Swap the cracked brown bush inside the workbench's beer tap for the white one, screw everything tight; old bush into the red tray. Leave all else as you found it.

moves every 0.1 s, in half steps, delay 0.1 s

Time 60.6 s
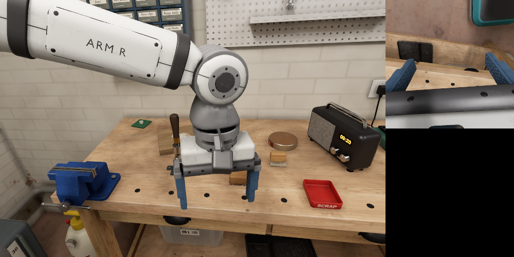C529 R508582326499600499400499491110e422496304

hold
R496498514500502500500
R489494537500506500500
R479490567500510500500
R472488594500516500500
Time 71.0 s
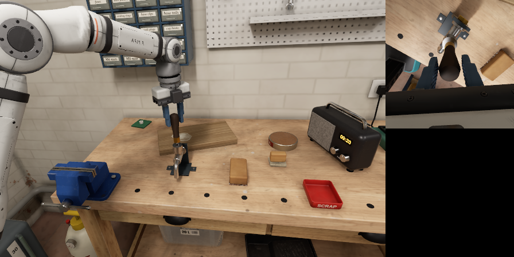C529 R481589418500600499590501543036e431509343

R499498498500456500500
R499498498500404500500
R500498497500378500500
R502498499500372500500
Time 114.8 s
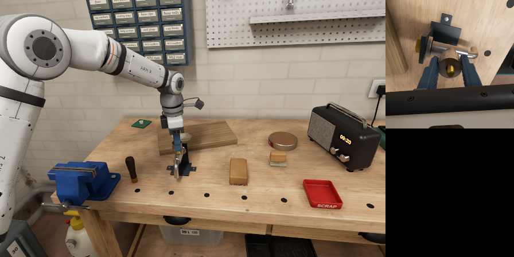C529 R481612418500600499529499404033e434513348

hold
R500496500500494500500
R500502500
hold
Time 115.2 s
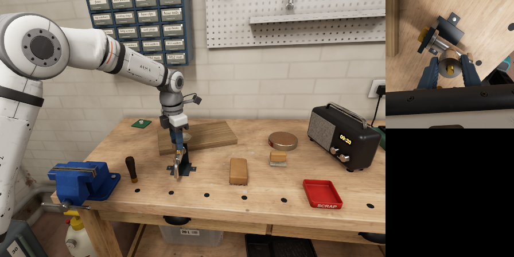C529 R481611418500600499551499414033e434512348

hold
hold
R500480500
R500460500
R500448500
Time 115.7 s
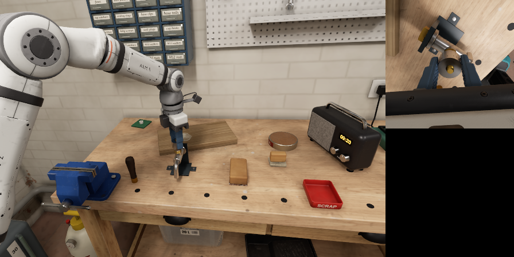C529 R481609418500600499551499414033e434512348

R496448501
R477450510500498500500
R453458522500494500500
R422488537500488500500
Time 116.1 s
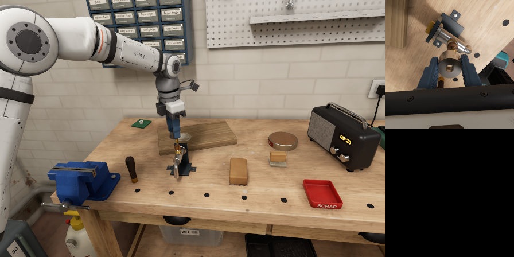C529 R478598419500600499551499414033e431510345

R402520547500484500500
R393548549500480500500
R398562548501478502500
R407576543501478502500
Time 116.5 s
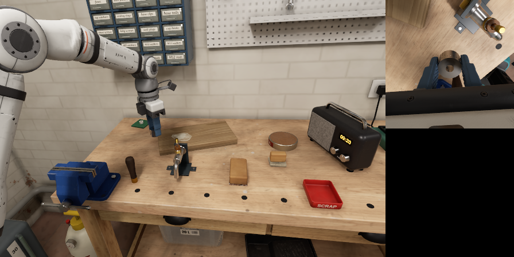C529 R458603428501600499561499421033e424510349

R416588539501480502500
R429600533500482500500
R446606525500484500500
R468600515501488502500
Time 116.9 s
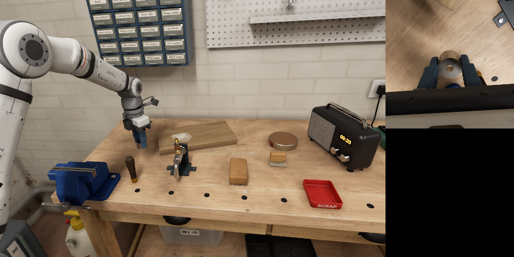C529 R442622436501600499572499430033e420515358

R485584507501492502500
R497558500
R499536498
R500514500
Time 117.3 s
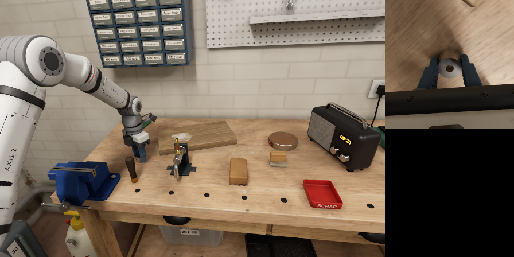C529 R439638437500600499575500434033e420522366

hold
hold
R500500500
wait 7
R500500500500500500513
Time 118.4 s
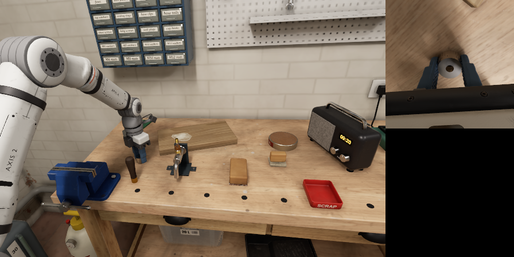C529 R439638437500600499575500434033e420522367

hold
hold
hold
R500494500
